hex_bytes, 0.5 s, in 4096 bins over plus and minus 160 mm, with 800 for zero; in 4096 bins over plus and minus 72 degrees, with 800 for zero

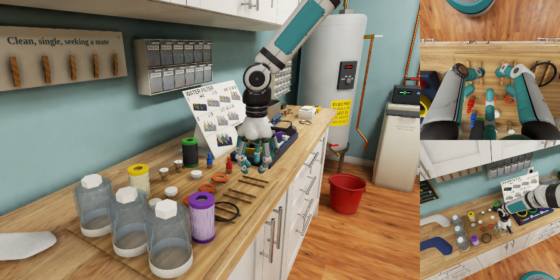R 125 321 686, 1 100 0, -100 1 -6, 46, tips 0 -29 147, 28 -9 147, 24 34 147, -13 18 147, -38 -13 146. Base. Camera 416, -1 33 94, 100 3 0

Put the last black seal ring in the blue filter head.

D1DA408F67F87F8801B54800800800800800800800800800800800800800800800800800800
